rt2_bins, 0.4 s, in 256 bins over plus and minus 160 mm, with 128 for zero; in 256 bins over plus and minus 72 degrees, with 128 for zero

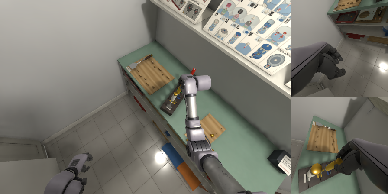R 598 -297 325, -1 1 -100, 100 1 -1, 17, tips 15 31 124, 22 62 125, 5 64 125, -12 40 58, -27 38 53. L 194 337 214, -21 0 -98, -98 4 21, 26, tips 15 -26 124, 22 -68 126, 5 -68 126, -11 -40 66, -27 -38 59. Base. Camera 221 -7 992, 44 -5 -90, -11 -99 0

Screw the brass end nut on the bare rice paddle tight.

0 129 128 128 128 127 40 251 128 128 128 128 128 128 128 128 128 128 129 127 128 128 128 128 128 128 128 128 128 184 128 128 128 128 128 128 128 128 128 128 128 128 128 128 128 128 128 128
